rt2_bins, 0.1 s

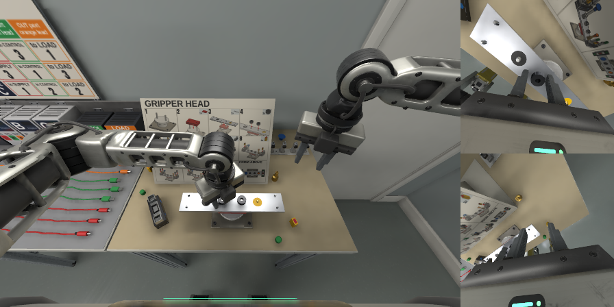R 360 -200 1054, 0 0 -100, -42 -91 0, 42. L 311 23 936, 0 0 -100, 54 -84 0, 36. Base. Head 0 49. Camera 118 0 1360, 66 0 -75, 0 -100 0

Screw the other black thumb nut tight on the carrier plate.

0 128 128 128 128 128 128 157 128 128 128 128 128 149 172 128 128 128 128 128
